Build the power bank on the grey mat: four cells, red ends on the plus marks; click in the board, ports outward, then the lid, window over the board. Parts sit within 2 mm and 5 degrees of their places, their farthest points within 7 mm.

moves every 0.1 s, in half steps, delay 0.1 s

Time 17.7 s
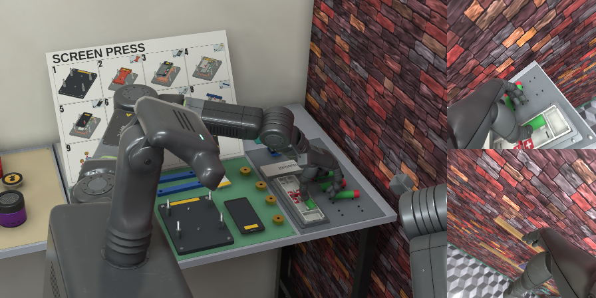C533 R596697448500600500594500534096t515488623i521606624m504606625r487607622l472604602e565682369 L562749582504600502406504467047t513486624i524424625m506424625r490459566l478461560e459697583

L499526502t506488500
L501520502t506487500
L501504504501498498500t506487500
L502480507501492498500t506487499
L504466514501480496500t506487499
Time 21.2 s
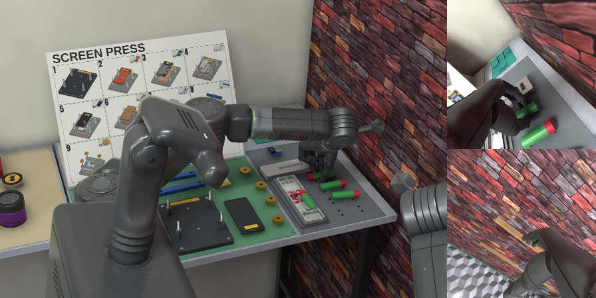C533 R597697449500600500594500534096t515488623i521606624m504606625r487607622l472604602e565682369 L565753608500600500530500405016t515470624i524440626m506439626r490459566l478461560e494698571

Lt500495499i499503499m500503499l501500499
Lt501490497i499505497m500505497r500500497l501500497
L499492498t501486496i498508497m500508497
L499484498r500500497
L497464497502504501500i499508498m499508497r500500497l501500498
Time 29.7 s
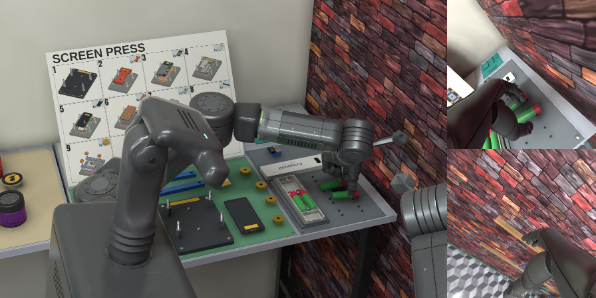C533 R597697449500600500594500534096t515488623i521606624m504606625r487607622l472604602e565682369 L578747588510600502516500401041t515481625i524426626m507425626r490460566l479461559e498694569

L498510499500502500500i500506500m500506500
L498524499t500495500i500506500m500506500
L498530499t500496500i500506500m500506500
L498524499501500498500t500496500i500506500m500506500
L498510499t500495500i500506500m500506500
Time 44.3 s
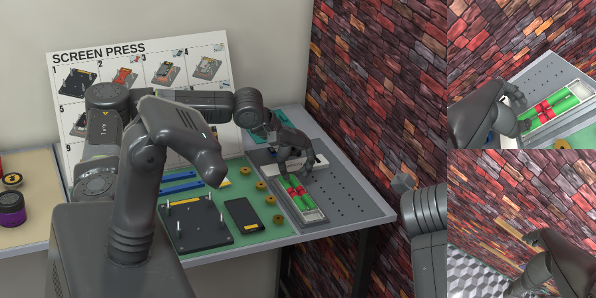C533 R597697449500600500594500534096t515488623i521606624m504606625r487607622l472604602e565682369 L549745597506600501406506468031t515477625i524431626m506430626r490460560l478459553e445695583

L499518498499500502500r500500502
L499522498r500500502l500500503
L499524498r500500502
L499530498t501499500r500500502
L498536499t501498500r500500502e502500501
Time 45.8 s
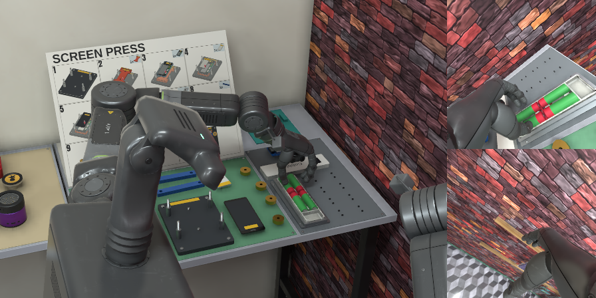C533 R597697449500600500594500534096t515488623i521606624m504606625r487607622l472604602e565682369 L549747597503600501405503468033t517477625i524430626m506430626r490460566l478461559e446695583

L501458498t501494499
L497472497t498502500
Lt497505500
L499494498t497505500
hold
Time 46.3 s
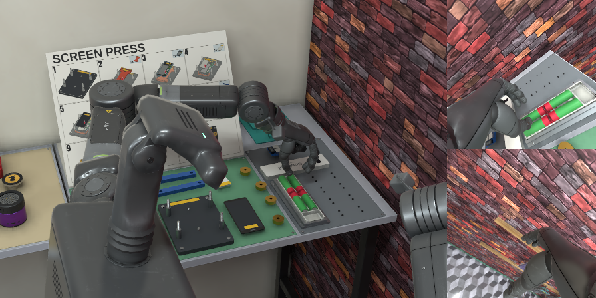C533 R597697449500600500594500534096t515488623i521606624m504606625r487607622l472604602e565682369 L550742597505600501406505468031t516476625i524430626m506430626r490460566l478461559e446694583

hold
hold
Lt499504501i499495501m500504497
Lt499514502i497483502m499517486
Lt500526500i495473500m499525469
Lt501529498i494473497m500522460
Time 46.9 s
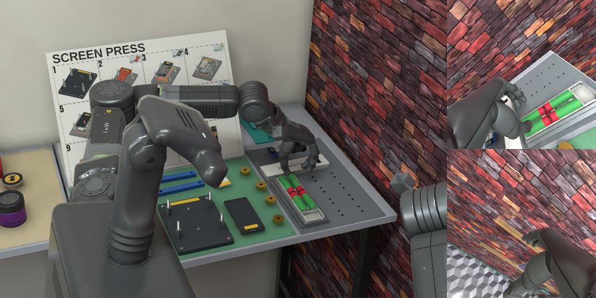C533 R597697449500600500594500534096t515488623i521606624m504606625r487607622l472604602e565682369 L550742597505600501406505468040t514485626i522419628m506441617r490460566l478461559e446694583

Lt501523497i494481496m501510468
Lm501502480
Lm500500491
Lm500500495
hold
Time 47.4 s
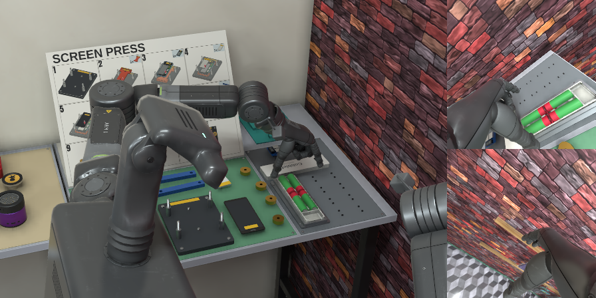C533 R597697449500600500594500534096t515488623i521606624m504606625r487607622l472604602e565682369 L550742597505600501406505468071t515512623i515395624m506457576r490460566l478461559e446694583

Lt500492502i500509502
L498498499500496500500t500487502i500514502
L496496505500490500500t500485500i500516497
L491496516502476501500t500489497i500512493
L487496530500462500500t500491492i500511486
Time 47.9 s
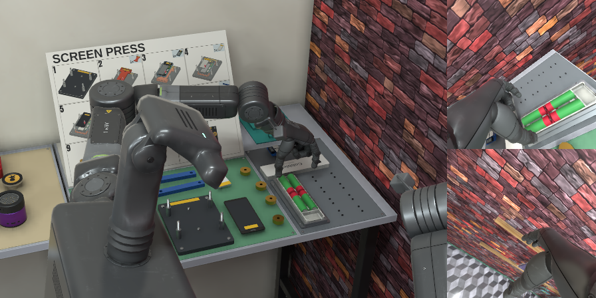C533 R597697449500600500594500534096t515488623i521606624m504606625r487607622l472604602e565682369 L549742598504600502408505461047t515497624i515413622m506457574r490460566l478461559e446694583

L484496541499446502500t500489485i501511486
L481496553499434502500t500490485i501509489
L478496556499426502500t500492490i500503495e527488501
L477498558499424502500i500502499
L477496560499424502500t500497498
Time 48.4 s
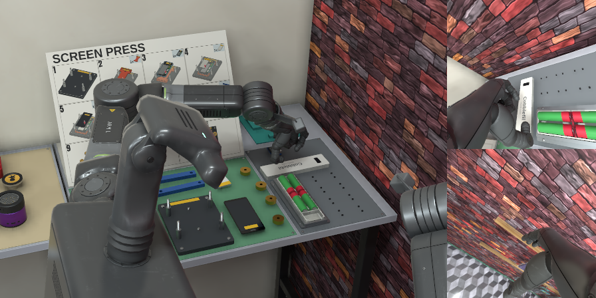C533 R597697449500600500594500534096t515488623i521606624m504606625r487607622l472604602e565682369 L544742611502600502442503418027t516483607i516424607m506457574r490460566l478461559e449693583

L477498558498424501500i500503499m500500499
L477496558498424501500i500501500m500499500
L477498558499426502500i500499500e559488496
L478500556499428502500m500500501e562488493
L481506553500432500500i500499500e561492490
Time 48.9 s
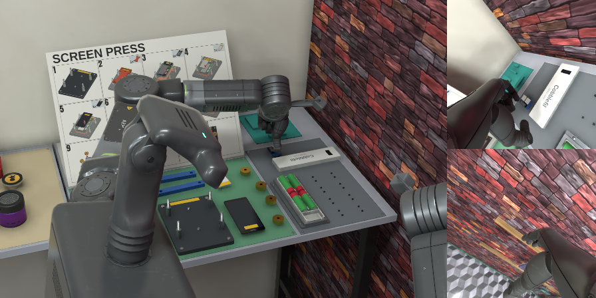C533 R597697449500600500594500534096t515488623i521606624m504606625r487607622l472604602e565682369 L539742626500600501503501400025t516481606i516425607m506456574r490460566l478461559e462691582

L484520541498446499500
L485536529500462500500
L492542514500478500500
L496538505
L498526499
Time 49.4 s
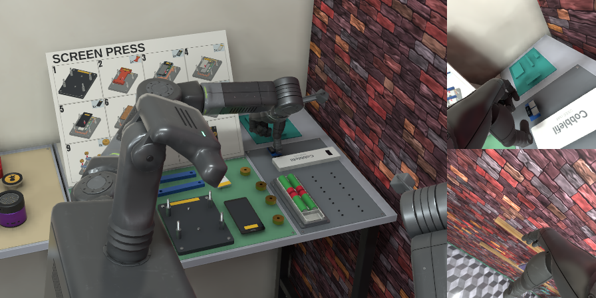C533 R597697449500600500594500534096t515488623i521606624m504606625r487607622l472604602e565681369 L537750633500600499533499405025t516481606i516425607m506457575r490460566l478461559e470693581

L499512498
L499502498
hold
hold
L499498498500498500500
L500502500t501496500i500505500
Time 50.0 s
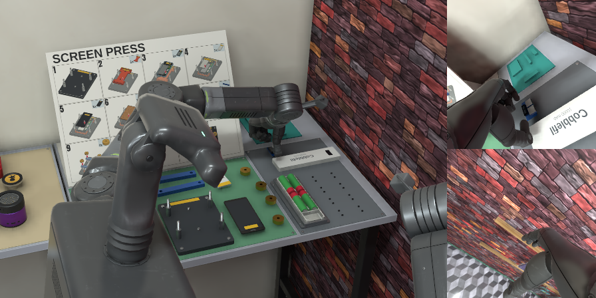C533 R597697449500600500594500534096t515488623i521606624m504606625r487607622l472604602e565681369 L536752633500600500532500405025t516481606i516425607m506457575r490460566l478461559e470694581

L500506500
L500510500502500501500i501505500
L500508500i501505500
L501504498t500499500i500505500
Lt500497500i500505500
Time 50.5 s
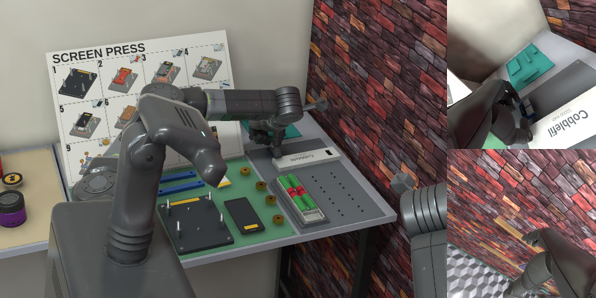C533 R597697449500600500594500534096t515488623i521606624m504606625r487607622l472604602e565681369 L537755634500600500533500406018t517477606i517432608m506457575r490460566l478461559e471695581

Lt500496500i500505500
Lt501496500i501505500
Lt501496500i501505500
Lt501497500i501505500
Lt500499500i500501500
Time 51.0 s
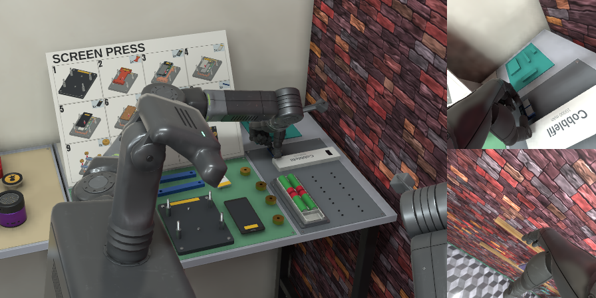C533 R597697449500600500594500534096t515488623i521606624m504606625r487607622l472604602e565681369 L537755634500600500533500406010t517472606i518439608m506457575r490460566l478461559e471695581

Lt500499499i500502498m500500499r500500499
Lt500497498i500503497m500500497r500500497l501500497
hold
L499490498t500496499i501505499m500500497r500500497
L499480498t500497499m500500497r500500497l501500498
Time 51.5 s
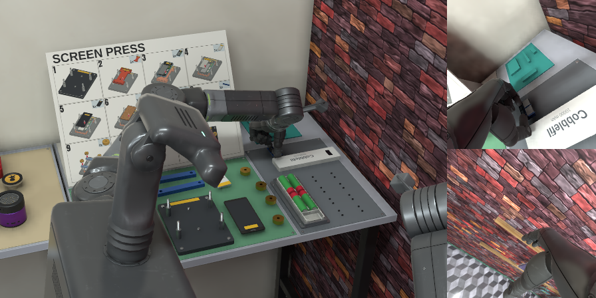C533 R597697449500600500594500534096t515488623i521606624m504606625r487607622l472604602e565681369 L537755634500600500533500406009t518471607i518438608m506457572r490460563l479461557e471695581

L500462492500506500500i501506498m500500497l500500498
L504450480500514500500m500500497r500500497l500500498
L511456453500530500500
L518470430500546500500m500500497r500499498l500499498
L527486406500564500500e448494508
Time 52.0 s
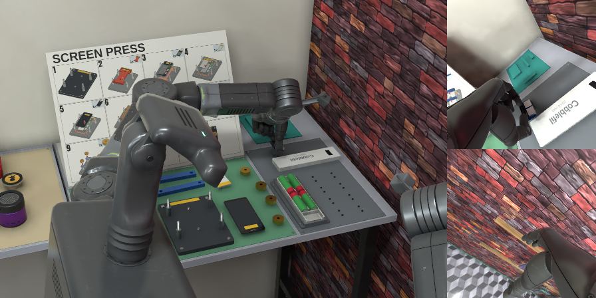C533 R597697449500600500594500534096t515488623i521606624m504606625r487607622l472604602e565681369 L539746626500600500515500401009t518471607i518438609m506457567r491460559l479461554e465692582

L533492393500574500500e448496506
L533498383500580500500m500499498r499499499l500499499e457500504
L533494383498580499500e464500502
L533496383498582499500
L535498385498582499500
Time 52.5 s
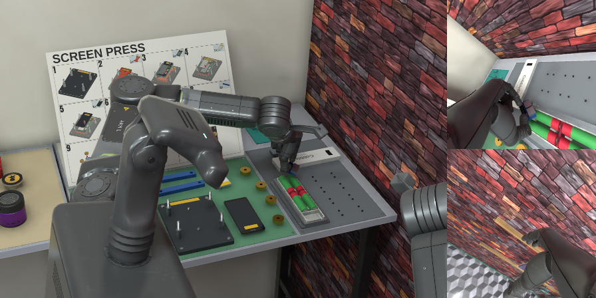C533 R597697449500600500594500534096t515488623i521606624m504606625r487607622l472604602e565682369 L547746599500600501451501413009t518471607i518438609m506456564r490458558l478459552e455692583

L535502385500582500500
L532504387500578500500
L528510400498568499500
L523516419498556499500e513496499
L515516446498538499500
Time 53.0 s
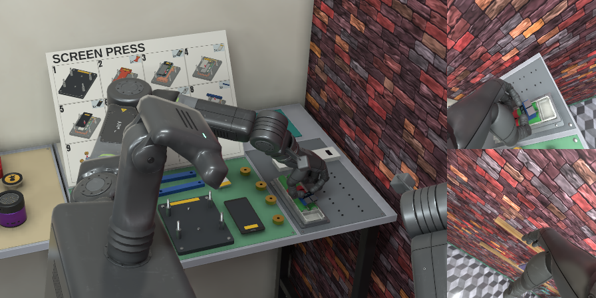C533 R597697449500600500594500534096t515488623i521606624m504606625r487607622l472604602e565682369 L555748574500600501409500458009t518471607i518438609m506456564r490458558l478459552e455693583

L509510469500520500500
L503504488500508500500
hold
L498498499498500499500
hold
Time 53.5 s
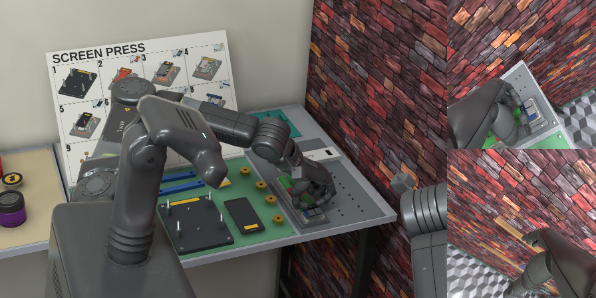C533 R597697449500600500594500534096t515488623i521606624m504606625r487607622l472604602e565682369 L556750570500600501406500467009t518471607i518438609m506456564r490458558l478459552e456693583

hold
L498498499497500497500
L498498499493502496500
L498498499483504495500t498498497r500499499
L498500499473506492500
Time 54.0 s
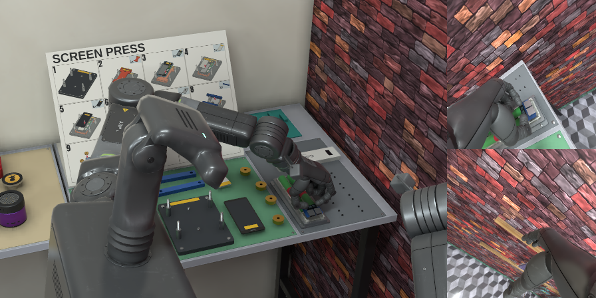C533 R597697449500600500594500534096t515488623i521606624m504606625r487607622l472604602e565682369 L556750569502600495405500468009t518471607i518438609m506456564r490458558l478459552e455693583

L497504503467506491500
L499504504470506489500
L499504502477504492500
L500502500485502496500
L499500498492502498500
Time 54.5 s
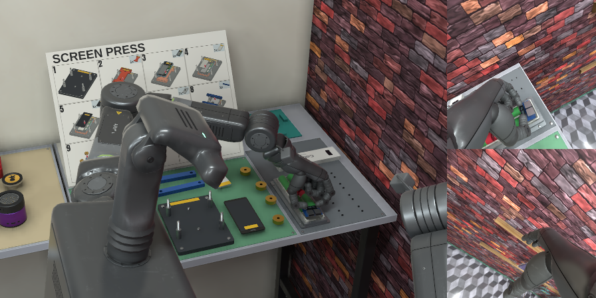C533 R597697449500600500594500534096t515488623i521606624m504606625r487607622l472604602e565682369 L556751570508596473404500472009t517471606i518438609m506456564r490458557l478459552e451696583

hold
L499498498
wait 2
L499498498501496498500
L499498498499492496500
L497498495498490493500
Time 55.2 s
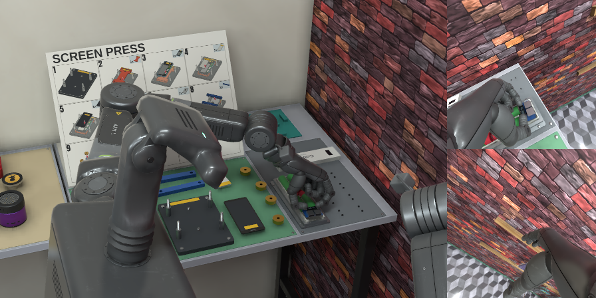C533 R597697449500600500594500534096t515488623i521606624m504606625r487607622l472604602e565682369 L556751569509595472404501471009t517471606i518438609m506456564r490458557l478459552e450696583

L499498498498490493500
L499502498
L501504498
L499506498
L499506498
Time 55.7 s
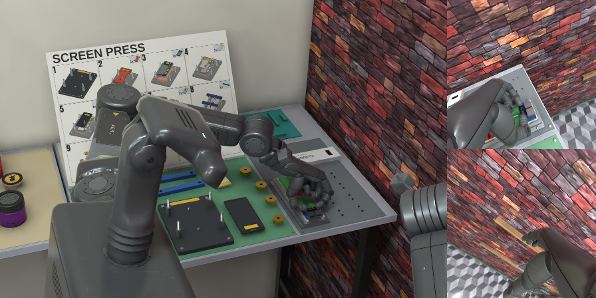C533 R597697449500600500594500534096t515488623i521606624m504606625r487607622l472604602e565682369 L556752569514595471406504466009t517471606i518438609m506456564r490458557l478459552e449697583

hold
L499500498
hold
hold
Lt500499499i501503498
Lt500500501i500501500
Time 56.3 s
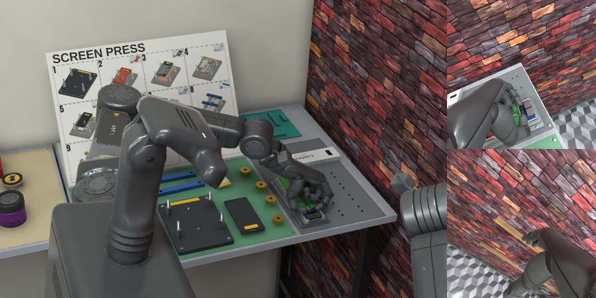C533 R597697449500600500594500534096t515488623i521606624m504606625r487607622l472604602e565682369 L556753569514595471406504466009t517471606i518438609m506456564r490458557l478459552e449697583

Lt500501500i500499500
Lt500502500i500498500
Lt500503501i500497500
Lt499504500i499496500m500500501
Lt500504500i499494500m500501505r500500502l500501502
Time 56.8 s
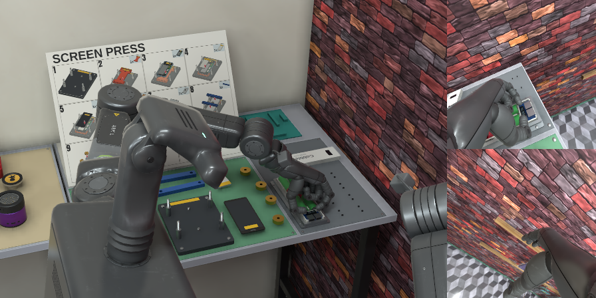C533 R597697449500600500594500534096t515488623i521606624m504606625r487607622l472604602e565682369 L556753569514595471406504466014t517474607i518435609m506456564r490458557l478459552e449697583

Lt500501499i499495499m500500506r500503504l501503503
Li500497499m500500506r500502506l500501505
Lm500500505r500501505
L499494498r500500504l500500503
L499488498m500500502l501500502
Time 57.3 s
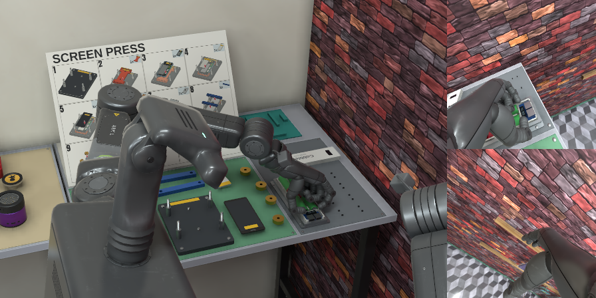C533 R597697449500600500594500534096t515488623i521606624m504606625r487607622l472604602e565682369 L556753569514595471406504466017t517475606i517430608m506456573r490460564l478461557e449697583

L501474496509500505500m500500501r500500502
L502456494526500512500m500500501l501500501
L503450490538500519500l500500501
L503460490542498520500
L502478492532498518500e542474497
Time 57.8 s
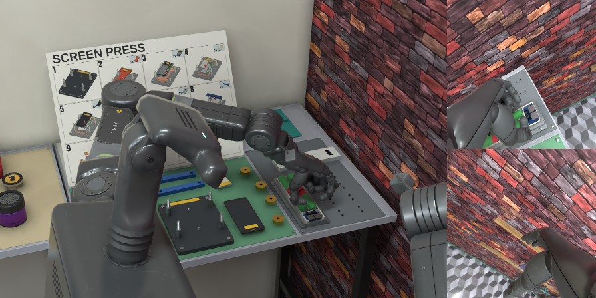C533 R597697449500600500594500534096t515488623i521606624m504606625r487607622l472604602e565682369 L556745569504600492406501466017t517475606i517430608m506456574r490460566l479461559e454693583

L501490496518500509500
L498496499
hold
hold
hold
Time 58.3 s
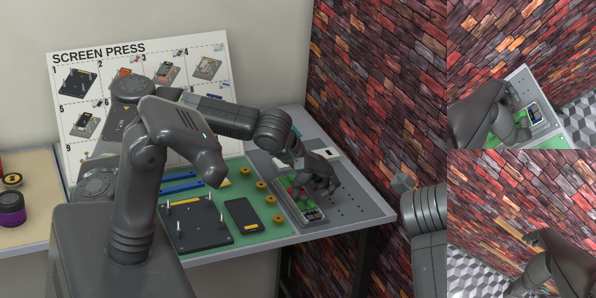C533 R597697449500600500594500534096t515488623i521606624m504606625r487607622l472604602e565682369 L556744569500600500406500466017t517475606i517430608m506456574r490460566l478461559e457691583

Lt501502504i499497506m500500504
Lt501511514i500485515m499495523
Lt501525518i501472517m499472544
Lt499529513i506471510m500448544
Lt500526503i506481501m501448527
Lt498514499i506492499m502462508
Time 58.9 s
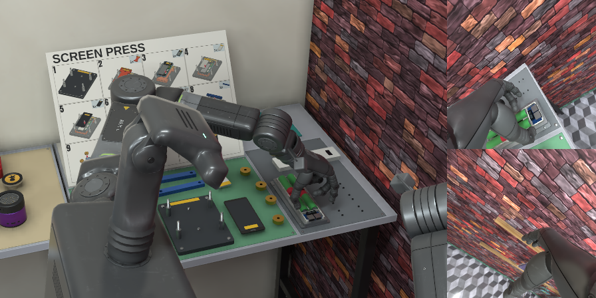C533 R597697449500600500594500534096t515488623i521606624m504606625r487607622l472604602e565682369 L556744569500600500406500466077t517502625i520399626m505421623r490460566l478461559e457691583

Lt498507498m501482500
hold
Lt499496501i500503501m500503500
L502496499t500491501i500510501m500511500
L508496500t500486501i500514501m500512500
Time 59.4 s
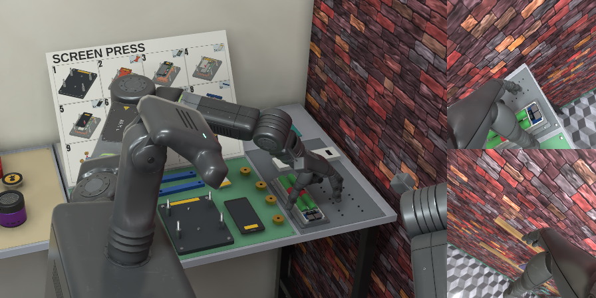C533 R597697449500600500594500534096t515488623i521606624m504606625r487607622l472604602e565682369 L556744569500600500406500466096t515510624i524397625m506397625r490460566l478461559e457691583

L518498501t500488501i500511500m500511500
L525498501t500496501i500499500m500501500
L530498502t500492500i500501500m500504500r500500497l501499498
L532496503t500501500i500499500m500501500r500500501l501500500
L530500502t500497500i500503500m500503500r500500499
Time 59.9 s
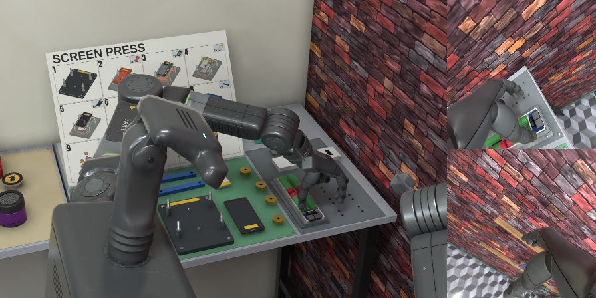C533 R597697449500600500594500534096t515488623i521606624m504606625r487607622l472604602e565682369 L562745570500600500406500466072t515495625i524408626m506408625r490460565l479461558e463691582

L529504502500502500500t500496500i500504500m500504500r500499498l500500498
L520516502r500500497
L512522501r500500497
L502528499t500503500i500498500m500499500r500501503l500500503
L501528498t500505499i500499499m500498500r500500502l500501502
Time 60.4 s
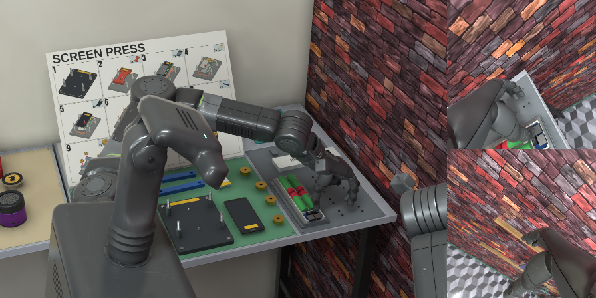C533 R597697449500600500594500534096t515488623i521606624m504606625r487607622l472604602e565682369 L567748571499600499406499467064t515491625i524412626m506413625r490460562l479460556e468692582

L498530499r500500502l500500502
L496536499r500500501l500500501
L494538500t501502500
L494538500t502502501r500500501
hold
